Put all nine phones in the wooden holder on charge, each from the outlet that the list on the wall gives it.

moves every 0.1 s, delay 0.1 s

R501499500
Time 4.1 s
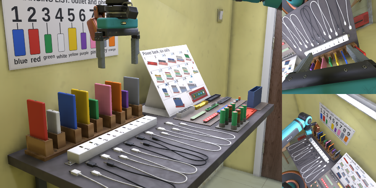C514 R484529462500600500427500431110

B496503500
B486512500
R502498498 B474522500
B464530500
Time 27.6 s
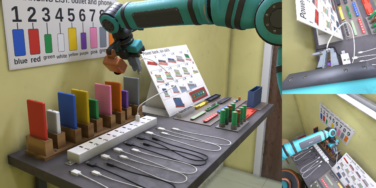C514 R496544541532583545581500442010

hold
R501498500
hold
R498499502
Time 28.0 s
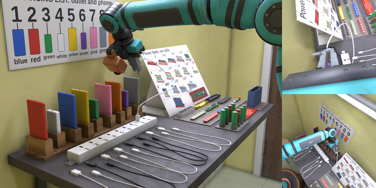C514 R496544541532583545581500442010

R490501506
R484503511
R481503513
R484502511
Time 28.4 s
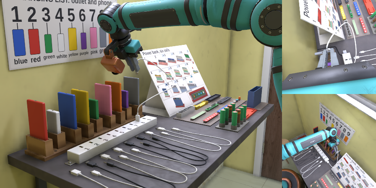C514 R493545543532583545581500442010

R490502507
R496502503
R499503501
R501503500
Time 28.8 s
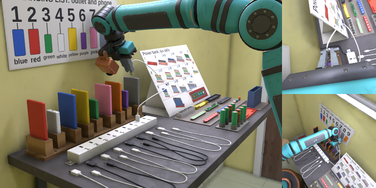C514 R489546546532583545581500442010

R501503500
R501503500
R501503499
R501503499
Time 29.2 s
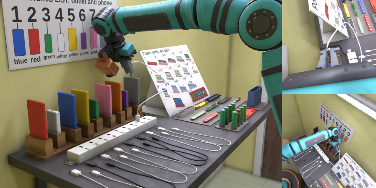C514 R489548546532583545581500442010

R501504499
R501505500
R501507500
R501508500
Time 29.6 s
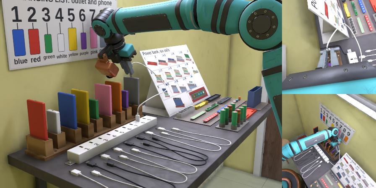C514 R489548546532583546581501442010

R501509500
R501509500
hold
hold
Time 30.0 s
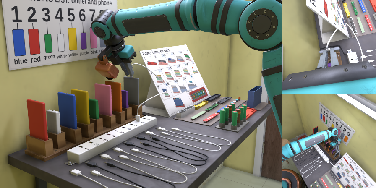C514 R489550546533583546581501442010

hold
R501503501
R501499501498500500514
hold
hold
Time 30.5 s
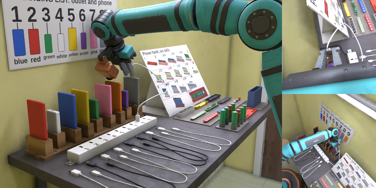C514 R488550546533583546581500442021

R502496498500500501500
R501495497
R498486491
R496475482499500501500
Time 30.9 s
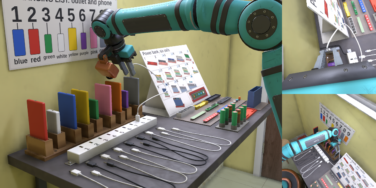C514 R489549546532583545581500442024

R502471470492500506500
R511475462484502513505
R519486462478507517500
R521495467477513519500
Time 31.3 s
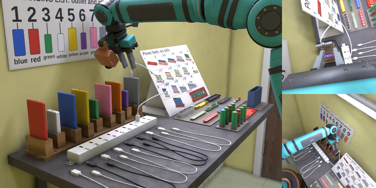C514 R490540535525591534580501441029

R520504473479519519500
R520508476481523519500
R520510477484526518500
R520512478486527519500
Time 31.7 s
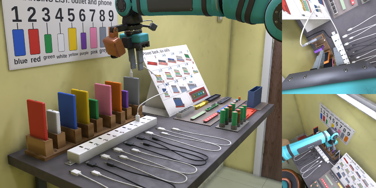C514 R497542525507600507564501423029

R521514479488527519500
R521516480490527520500
R521517481492527521500
R521519482494527522500
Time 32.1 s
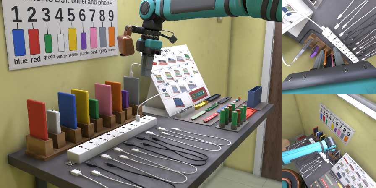C514 R504548518483598494535500406029

R521520482496527522500
R521522483498527522500
R520523484500527521500
R519525485502527520500
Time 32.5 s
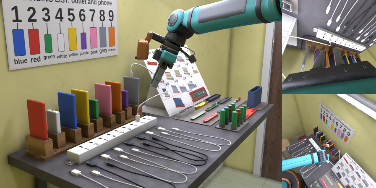C514 R511556512455589500501500400029

R518527487503529517500
R517530488504530513500
R514533490504531508500
R511536492503529504500
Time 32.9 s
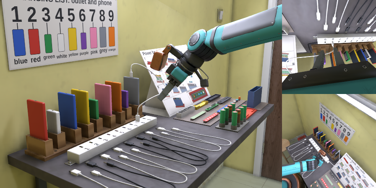C514 R517564508442579518470499405029

R505538495502522502500
R501536498501515501500
R499524500501508500500
R500511500
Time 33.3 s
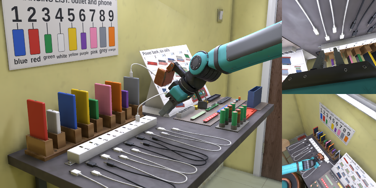C514 R519579507447576537442499419029

hold
hold
hold
R498504500503499505500
R496509501506498509500
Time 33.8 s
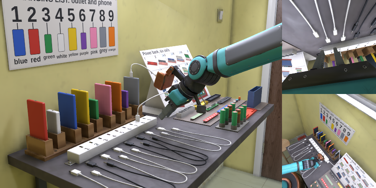C514 R519581507448576539440500420029

R497512501508498511500
R498511501508498511500
R498509500507499509500
R499507501506499508500
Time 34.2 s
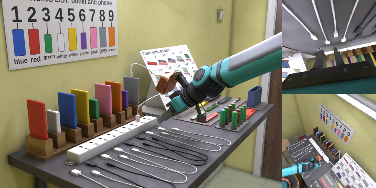C514 R518585507439566543442500418029

R500507500505499507500
R500508500504499506500
R500511500503500504500
R500513500502500503500
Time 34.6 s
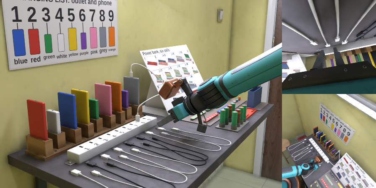C514 R517588507433558546443500418029

R500510500
hold
hold
hold
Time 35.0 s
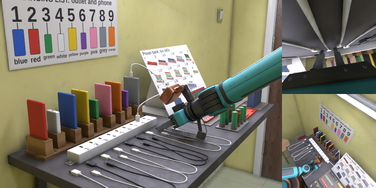C514 R517592508431555547443500418029

R501498499500500500470
hold
hold
hold
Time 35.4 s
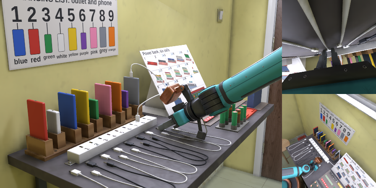C514 R517592508431555547443500418015

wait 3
R500499499
hold
R499499499
R500499499
hold
hold
R500491499500499499500
R500483499499497498500
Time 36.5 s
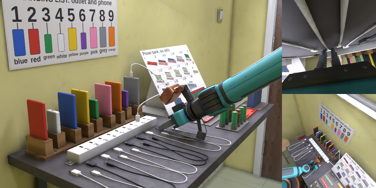C514 R517592507431555547443500418015

R499479499497494495500
R499482500495491492500
R499486500494487488500
R499489501493484486500
